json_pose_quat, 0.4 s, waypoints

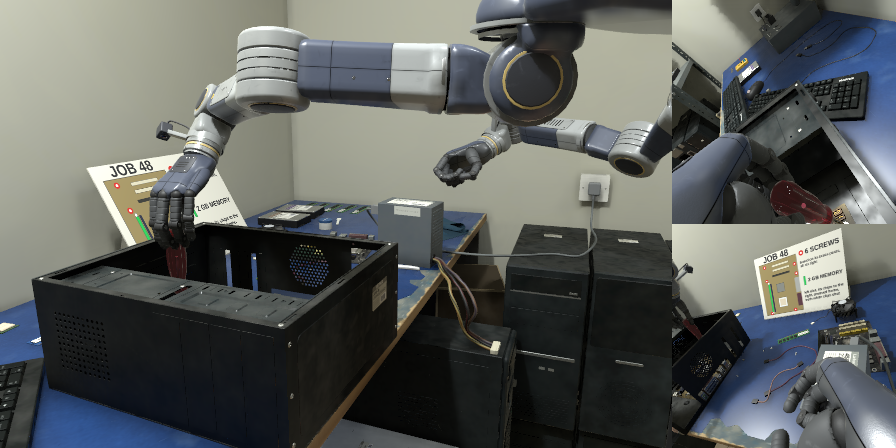R 565 -64 213, -59 58 -56, 74 67 -9, 8, tips 18 30 106, 18 64 108, 7 43 74, -10 40 66, -21 40 59. L 456 579 188, -1 2 -100, 66 -75 -2, 23, tips 16 -28 125, 21 -67 126, 5 -64 125, -13 -59 121, -28 -61 109. Base. Camera -421 692 411, 88 -40 -24, -42 -91 -2
{"right": {"position": [0.565, -0.064, 0.213], "rotation": [0.443, -0.377, -0.799, -0.152], "gripper": 0.008, "thumb": [0.018, 0.030, 0.106], "index": [0.018, 0.064, 0.108], "middle": [0.007, 0.043, 0.074], "ring": [-0.010, 0.040, 0.066], "little": [-0.021, 0.040, 0.059]}, "left": {"position": [0.456, 0.579, 0.188], "rotation": [0.012, -0.935, -0.354, 0.001], "gripper": 0.023, "thumb": [0.016, -0.028, 0.125], "index": [0.021, -0.067, 0.126], "middle": [0.005, -0.064, 0.125], "ring": [-0.013, -0.059, 0.121], "little": [-0.028, -0.061, 0.109]}, "base": [0.000, 0.000, 0.000]}

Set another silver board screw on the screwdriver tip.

{"right": {"position": [0.564, -0.064, 0.215], "rotation": [0.442, -0.377, -0.800, -0.152], "thumb": [0.018, 0.030, 0.107], "middle": [0.007, 0.043, 0.075], "ring": [-0.010, 0.040, 0.065], "little": [-0.022, 0.040, 0.059]}, "left": {"position": [0.454, 0.582, 0.186], "rotation": [0.012, -1.000, 0.010, -0.002], "gripper": 0.008, "thumb": [0.020, -0.056, 0.115], "index": [0.020, -0.045, 0.118], "middle": [0.005, -0.059, 0.124]}}
